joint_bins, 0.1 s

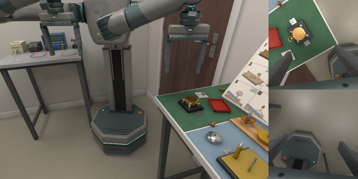R joints 94 30 -76 115 -80 103 -93, 512 -103 191, 0 0 -100, 0 -100 0, 128. L joints 83 -21 68 99 -86 -110 -77, 592 414 150, 0 0 -100, -1 -100 0, 107. Torso joints 688. Camera 1161 285 375, -87 -10 -49, -10 99 -2

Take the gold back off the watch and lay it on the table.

128 128 128 128 128 128 128 255 131 128 131 126 126 131 115 134 128
